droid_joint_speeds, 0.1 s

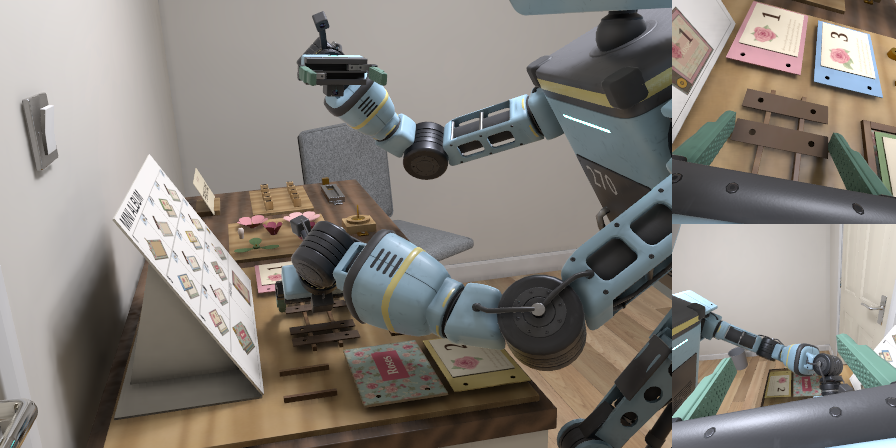R joints 90 30 -21 87 -53 84 -48, 519 -134 382, -17 98 -9, 98 18 9, 110. L joints 80 12 -47 72 -102 68 -48, 604 -35 31, 8 -75 -65, -99 -10 -1, 101. Torso joints 395. Base. Camera 604 1015 482, -4 -96 -29, -100 6 -7

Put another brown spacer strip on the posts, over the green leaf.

[0.00, 0.00, 0.00, 0.00, 0.00, 0.00, 0.00, 0.00, 0.03, 0.01, 0.00, 0.04, 0.01, 0.03, 0.06, 0.15, 0.000, 0.000, 0.000, 0.00]
